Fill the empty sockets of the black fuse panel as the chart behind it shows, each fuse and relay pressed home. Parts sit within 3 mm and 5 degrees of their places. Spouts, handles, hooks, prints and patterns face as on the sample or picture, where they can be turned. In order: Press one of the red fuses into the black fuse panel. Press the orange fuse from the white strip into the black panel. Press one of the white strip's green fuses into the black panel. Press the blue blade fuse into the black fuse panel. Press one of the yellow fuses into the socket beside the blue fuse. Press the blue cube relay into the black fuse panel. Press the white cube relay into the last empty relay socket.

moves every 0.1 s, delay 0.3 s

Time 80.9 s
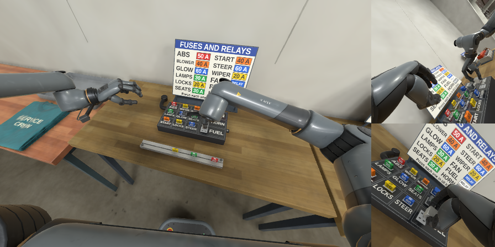C549 R521617354501600502522498598021t516527623i525565624m506564624r486542557e598566291 L448582363569564533442577472025t516474623i525433625m506432624r487460566e381523274

hold
hold
hold
hold
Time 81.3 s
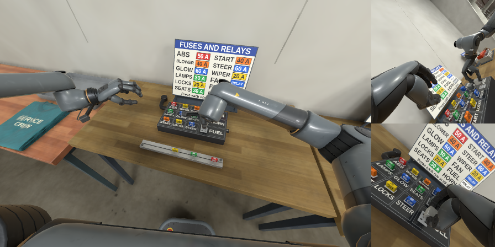C549 R521618355500600502522498598021t516527623i525565624m506564624r486542557e597567291 L448582363569564533442577472025t516474623i525433625m506432624r487460566e381523274

R501504499499499500500
R501507499499498500500
R501507499
R501505500500499500500
R500505500
R500505500
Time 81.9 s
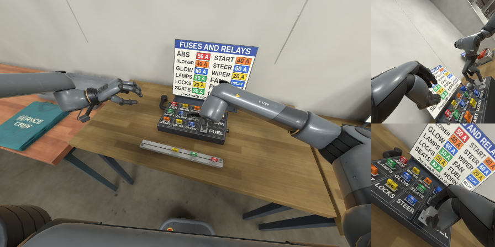C549 R521619354500600501520499598021t516527623i525565624m506564624r486542557e597567291 L448582363569564533442577472025t516474623i525433625m506432624r487460566e381523274

R500504499
R500505500
hold
hold
